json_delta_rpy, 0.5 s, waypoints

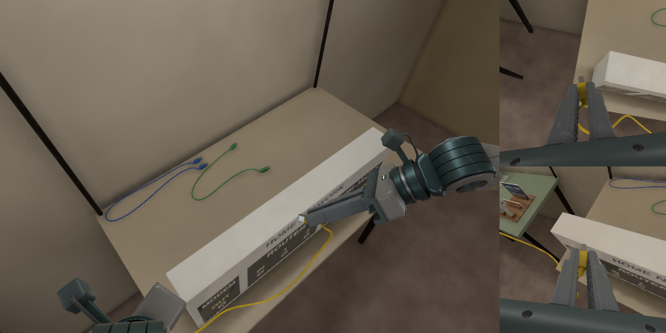R 754 -54 460, 52 54 -66, 34 -84 -43, 12. L 806 294 454, 41 -2 -91, 28 -95 15, 12. Base. Camera 610 242 997, 47 -41 -78, -66 -75 0

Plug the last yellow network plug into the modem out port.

{"right": {"position": {"x": -16.2, "y": 21.9, "z": -164.7}, "rotation": {"roll": 27.7, "pitch": 7.3, "yaw": 2.8}, "grip": 0.00}, "left": {"position": {"x": -32.2, "y": -95.2, "z": -165.9}, "rotation": {"roll": -32.8, "pitch": -3.4, "yaw": -5.6}, "grip": 0.00}, "base": {"forward": -0.1, "left": 0.1, "turn_left": 0.0}}
